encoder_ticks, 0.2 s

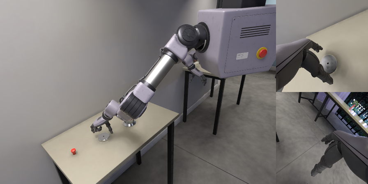R joints 55 -7 25 148 101 -49, 587 -185 134, 6 1 -100, -56 -82 -4, 96, tips 15 -12 123, 26 105 124, 5 106 125, -16 106 122, -40 102 103. L joints -32 48 86 2 -46 92, 268 646 57, 0 0 -100, -43 -90 0, 96, tips 15 12 123, 26 -104 125, 5 -106 125, -11 -40 66, -27 -38 59. Torso joints 645. Base. Camera -656 560 763, 88 -16 -45, -21 -97 -8
2669,1970,2336,3737,3200,1493,96,15,-12,123,26,105,124,5,106,125,-16,106,122,-40,102,103,1687,2589,3029,2076,1521,3092,96,15,12,123,26,-104,125,5,-106,125,-11,-40,66,-27,-38,59,645,0,0,2048

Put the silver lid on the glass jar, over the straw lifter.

2668,1971,2337,3737,3200,1492,96,15,-12,123,26,105,124,5,106,125,-16,106,122,-40,102,103,1699,2575,3014,2070,1528,3080,94,15,6,124,26,-102,125,5,-103,125,-11,-40,66,-27,-38,59,645,0,0,2048
